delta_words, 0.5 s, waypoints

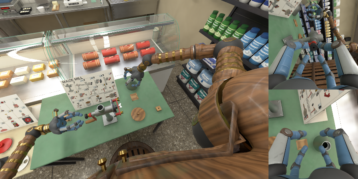R -42 719 580, -49 87 3, 50 25 83, 70, tips 0 -44 179, 45 0 179, 0 45 179, -45 0 179. L -388 712 240, 94 0 34, -18 -84 51, 52, tips 0 36 179, 36 0 179, 0 -36 179, -36 0 178. Base. Camera 900, 0 82 57, 100 0 0

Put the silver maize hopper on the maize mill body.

R right 20 down 32 away 85 tipnear 1 tipright 29 open 1t500500500i500500499m500500500r500500499 L left 1 close 1t500500499i500499500m500500500r500500500 B500500500
